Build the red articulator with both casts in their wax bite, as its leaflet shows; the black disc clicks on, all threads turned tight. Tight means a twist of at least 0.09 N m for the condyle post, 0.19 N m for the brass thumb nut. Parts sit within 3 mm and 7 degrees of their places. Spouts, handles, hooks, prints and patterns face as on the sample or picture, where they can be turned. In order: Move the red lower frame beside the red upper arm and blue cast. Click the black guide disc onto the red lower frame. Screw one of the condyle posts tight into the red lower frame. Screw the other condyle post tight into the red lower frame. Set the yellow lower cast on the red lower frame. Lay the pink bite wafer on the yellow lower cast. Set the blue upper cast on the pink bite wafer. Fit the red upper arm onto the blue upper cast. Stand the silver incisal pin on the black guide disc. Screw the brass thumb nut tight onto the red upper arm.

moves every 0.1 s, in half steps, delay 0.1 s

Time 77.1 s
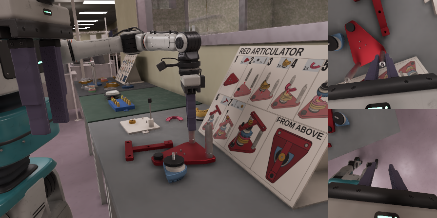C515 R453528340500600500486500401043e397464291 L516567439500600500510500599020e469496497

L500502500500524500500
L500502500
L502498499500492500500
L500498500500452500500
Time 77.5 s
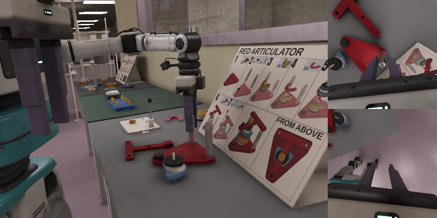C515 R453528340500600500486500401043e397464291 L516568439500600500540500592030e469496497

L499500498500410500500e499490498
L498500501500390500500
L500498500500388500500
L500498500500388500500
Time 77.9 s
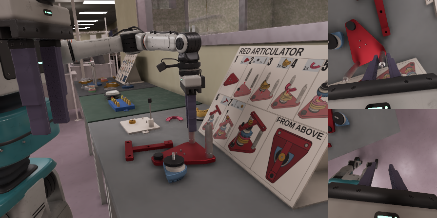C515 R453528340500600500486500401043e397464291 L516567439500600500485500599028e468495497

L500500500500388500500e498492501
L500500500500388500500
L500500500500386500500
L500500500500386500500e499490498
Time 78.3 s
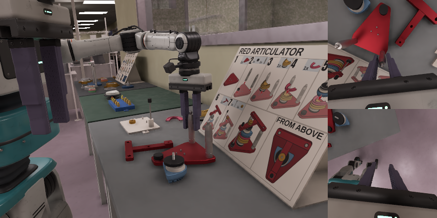C515 R453528340500600500486500401043e397464291 L516567439500600500416500554028e468494497

L500500500500388500500
L499498498500388500500
L500500500500388500500e499492498
L500500500500388500500
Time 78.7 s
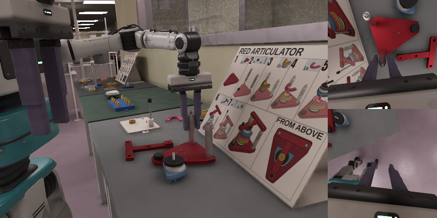C515 R453528340500600500486500401043e397464291 L516567439500600500404500471028e468493497

L500500500500386500500
L500500500500386500500e498496501
L501500502500388500500
L500500500498388501500e499488498
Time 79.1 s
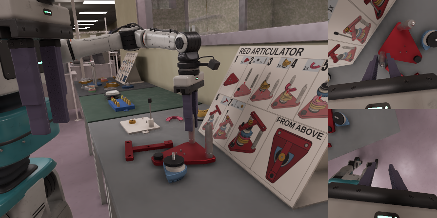C515 R453528340500600500486500401043e397464291 L516567439500600500460500409028e468492496

L500500500498388501500
L500500500500388500500
L500500500500386500500e499492498
L500500500500386500500
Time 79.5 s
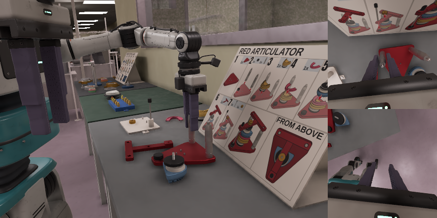C515 R453528340500600500486500401043e397464291 L516567439500600500542500409028e468490496

L500500500500388500500e498486497
L500500500500388500500
L500498500500388500500
L500500500500388500500
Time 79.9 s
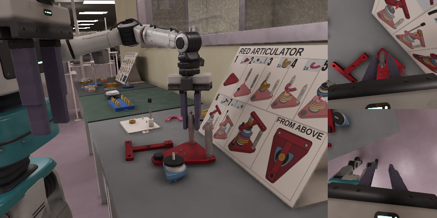C515 R453528340500600500486500401043e397464291 L516567439500600500596500473028e468487495

L500500500500396500488e498488497
L500500500500434500500
hold
hold
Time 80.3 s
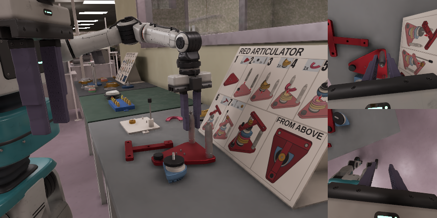C515 R453528340500600500486500401043e397464291 L516567439500600500591500542028e468486495

L500500500500500500500
hold
L500500500500500500495
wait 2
L500502500500550500500
L500504500500600500500
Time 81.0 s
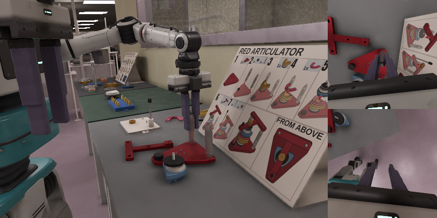C515 R453528340500600500486500401043e397464291 L516567439500600500590500543020e468486495

L500504500500616500500e502512503
L500504500500618500500
L500504500500618500500e501508502
L500504500500618500500
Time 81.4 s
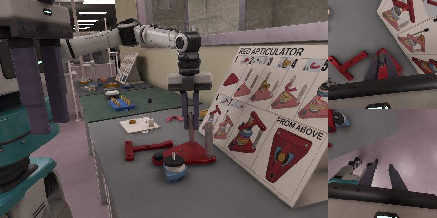C515 R453528340500600500486500401043e397464291 L516567439500600500593500464020e468488496

L500504500500618500500
L500504500500618500500e501506502
L500504500500618500500
L500504500500618500500
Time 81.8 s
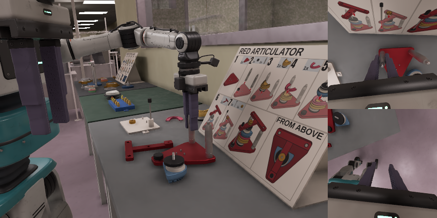C515 R453528340500600500486500401043e397464291 L516567439500600500530500405020e468490496

L500504500500618500500e501510502
L500504500500618500500
L500504500500618500500
L500504500500618500500e499504503
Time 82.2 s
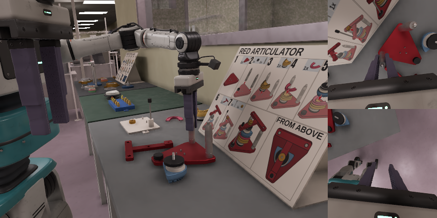C515 R453528340500600500486500401043e397464291 L516567439500600500444500417020e468492497

L501504502500620500500
L501504502500620500500
L501504502500618500500e499504503
L501504502500618500500
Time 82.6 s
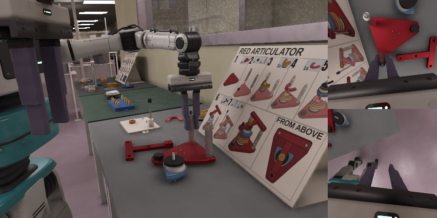C515 R453528340500600500486500401043e397464291 L516567439500600500400500493020e468494497

L501504502500618500500
L501504502500618500500
L501504502500618500500e499506503
L501504502500618500500
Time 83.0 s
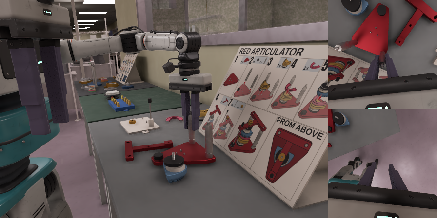C515 R453528340500600500486500401043e397464291 L516567439500600500432500573020e469495497

L501504502500618500500e500502500
L501504502500618500500
L501504502500618500500
L501504502500610500510e499506503
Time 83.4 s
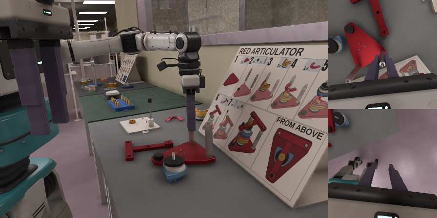C515 R453528340500600500486500401043e397464291 L516567439500600500515500599020e469496497

L500504500500568500508
hold
hold
L500504500500500500500
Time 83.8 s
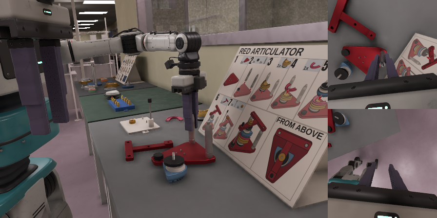C515 R453528340500600500486500401043e397464291 L516567439500600500563500578020e469497497

hold
L500500500500492500500
L500500500500450500500
L500500500500406500500e498490501
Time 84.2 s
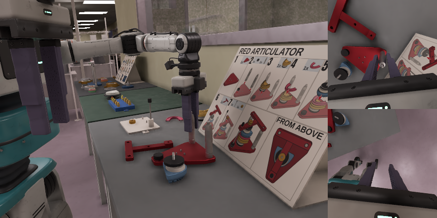C515 R453528340500600500486500401043e397464291 L516568439500600500561500579028e469497497

L500498500500386500500
L502498499500382500500
L500500500500382500500e500498500
L500500500500382500500
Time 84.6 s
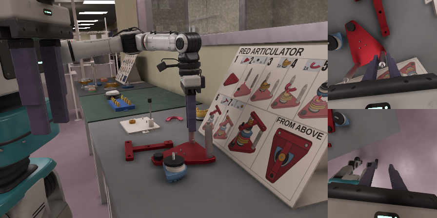C515 R453528340500600500486500401043e397464291 L516568439500600500486500599028e469496497

L500500500500382500500e498490501
L500500500500382500500
L500498500500382500500
L500498500500382500500e501492497
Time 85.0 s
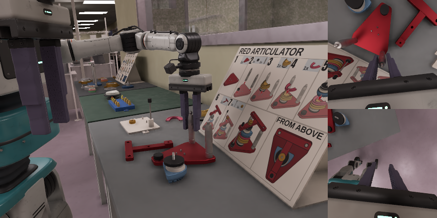C515 R453528340500600500486500401043e397464291 L516568439500600500414500551028e468494497

L500500500500382500500
L500500500500382500500
L498502501501382502500e500492496
L500500500501380502500
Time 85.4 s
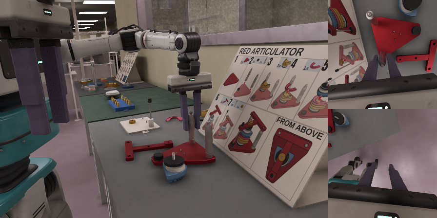C515 R453528340500600500486500401043e397464291 L516567439500600500406500465028e468494497

L502498499500382500500
L500500500500382500500e498494501
L498500501500382500500
L500500500500382500500e497486499
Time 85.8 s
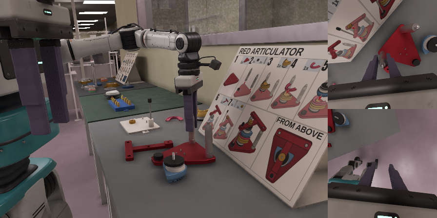C515 R453528340500600500486500401043e397464291 L516568439500600500469500405028e468492496

L500500500500382500500
L500500500500382500500
L500500500500382500500e499492498
L500500500500382500500
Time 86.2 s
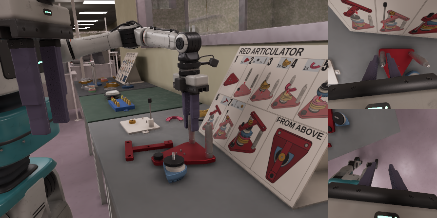C515 R453528340500600500486500401043e397464291 L516567439500600500555500417028e468490496

L502500499499382498500e499490498
L500502500499390498488
L500500500500432500500
L500498500500476500500
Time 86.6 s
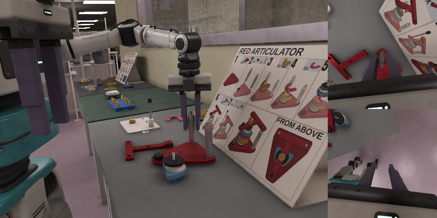C515 R453528340500600500486500401043e397464291 L516568439500600500599500489028e468488496

hold
hold
L500500500500500500495
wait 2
L500502500500548500500e500500500
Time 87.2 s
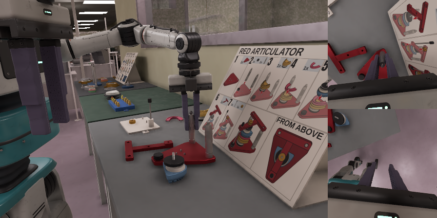C515 R453528340500600500486500401043e397464291 L516568439500600500600500500020e468488495

L500502500500596500500
L500504500500612500500
L499504498500612500500e501508502
L498504501500614500500
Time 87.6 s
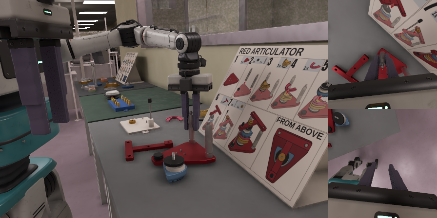C515 R453528340500600500486500401043e397464291 L516568439500600500584500446020e468489496

L498504501500614500500
L498504501500612500500e501508502
L498504501500612500500
L498504501500614500500
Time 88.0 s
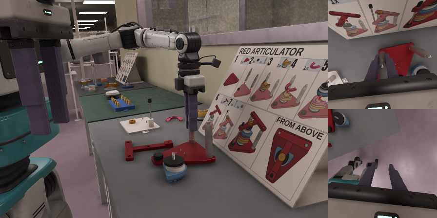C515 R453528340500600500486500401043e397464291 L516568439500600500514500401020e468491496

L498504501501614502500e499508503
L498504501503612501500
L498504501502612499500
L498506501503612501500e501502497
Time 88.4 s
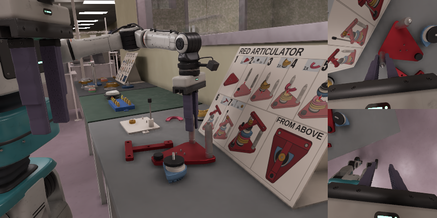C515 R453528340500600500486500401043e397464291 L516568439500600500434500425020e468493496

L498506501504612500500
L498508501504614500500
L498508501506614499500
L498510501506612499500e501502497
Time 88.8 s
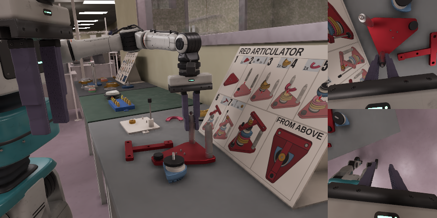C515 R453528340500600500486500401043e397464291 L516568439500600500400500501020e469494497

L497510499506612499500e501500497
L497510499504614500500e503504496
L499510498504614503500e501506497
L499510498504614503500e501504497
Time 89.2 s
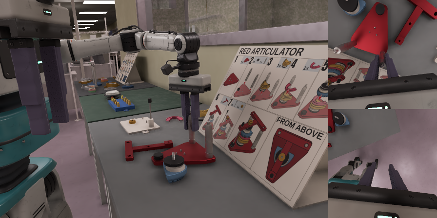C515 R453528340500600500486500401043e397464291 L516568439502600502435500576020e469494497

L499510498504606503500
L499510498505566502500
hold
L499510498505504502500
